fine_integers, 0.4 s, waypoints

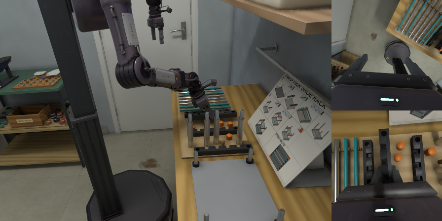R 446 -201 51, 44 -17 -88, -37 -93 0, 28. L 372 244 333, 0 0 -100, 0 -100 0, 110. Base. Camera -86 -1015 634, 30 81 -49, 92 -39 -8
44580,-20051,5064,29077,-5582,7399,2828,37193,24436,33315,31398,10,-48,11000,0,0,0

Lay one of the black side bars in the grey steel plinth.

41506,-27007,17096,29071,-5586,7428,2141,37134,24377,33361,31397,12,-40,11000,-6,-9,2
